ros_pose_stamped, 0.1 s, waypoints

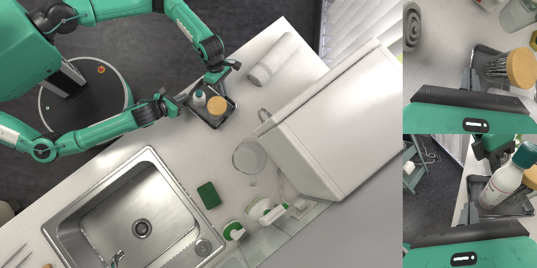R 564 444 36, 3 82 -57, 93 19 33, 2. L 645 574 38, 59 -13 -80, 19 -94 30, 2. Camera 847 306 1162, -11 9 -99, 62 79 0
right_pose: {position: {x: 0.5637, y: 0.4441, z: 0.0363}, orientation: {x: -0.501, y: -0.731, z: -0.393, w: 0.246}}
right_gripper: {position: 0.0022}
left_pose: {position: {x: 0.6445, y: 0.5745, z: 0.0381}, orientation: {x: 0.938, y: 0.137, z: 0.298, w: 0.115}}
left_gripper: {position: 0.0023}

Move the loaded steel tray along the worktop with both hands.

right_pose: {position: {x: 0.5630, y: 0.4450, z: 0.0251}, orientation: {x: -0.502, y: -0.732, z: -0.392, w: 0.241}}
right_gripper: {position: 0.0000}
left_pose: {position: {x: 0.6447, y: 0.5741, z: 0.0272}, orientation: {x: 0.939, y: 0.135, z: 0.294, w: 0.114}}
left_gripper: {position: 0.0000}
